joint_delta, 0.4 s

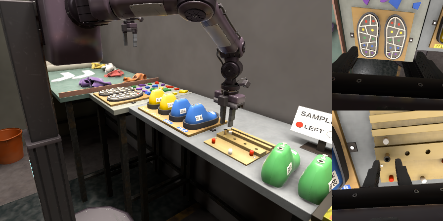R joints 97 59 -125 83 -61 7 -65, 490 -407 75, 0 1 -100, 0 -100 -1, 28. L joints 144 51 -143 98 -80 29 124, 482 357 328, 0 0 -100, 0 -100 0, 110. Torso joints 868. Base. Camera -178 -926 430, 55 76 -35, 81 -59 0

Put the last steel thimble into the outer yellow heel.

R500499501502499499503500 B500500500
